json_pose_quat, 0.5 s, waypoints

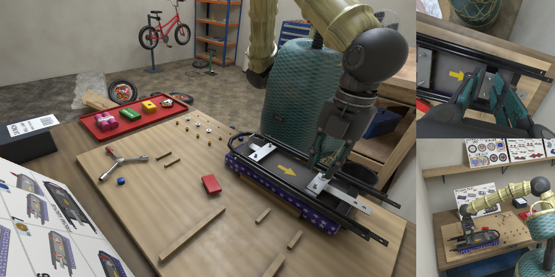R 528 317 108, 0 0 -100, -8 100 0, 28. Camera 978 428 415, -55 -62 -56, -77 64 5
{"arm": {"position": [0.528, 0.317, 0.108], "rotation": [0.000, 0.038, -0.999, 0.001], "gripper": 0.028}}

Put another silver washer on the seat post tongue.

{"arm": {"position": [0.548, 0.126, 0.131]}}
